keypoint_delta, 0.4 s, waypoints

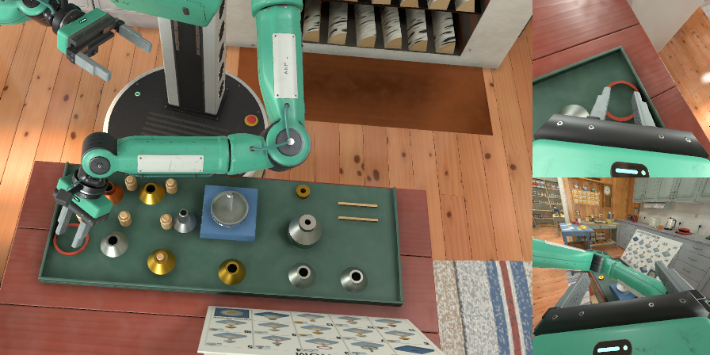R -204 916 750, 83 7 -55, -52 -25 -82, 110. L -329 1191 499, -37 79 -49, -80 0 61, 36. Base. Camera 1233, 6 88 48, 100 -7 0

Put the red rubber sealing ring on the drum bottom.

R500500500500500500500500500 L499507501 B500500500
